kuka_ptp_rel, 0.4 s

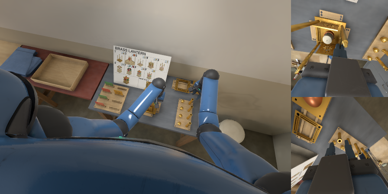R joints 0 23 71 0 -94 45, 576 -214 143, 0 0 -100, -71 -71 0, 34. L joints -23 12 81 0 -93 24, 476 45 109, 0 0 -100, 0 -100 0, 2. Torso joints 815. Base. Camera 91 16 940, 43 12 -89, 26 -97 0

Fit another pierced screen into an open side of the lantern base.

R: PTP_REL {A1 -0.01, A2 -0.03, A3 0.05, A4 0.00, A5 -0.02, A6 0.01}
L: PTP_REL {A1 -0.08, A2 0.03, A3 -1.41, A4 0.00, A5 1.39, A6 0.08}
L: GRIP(0.0)
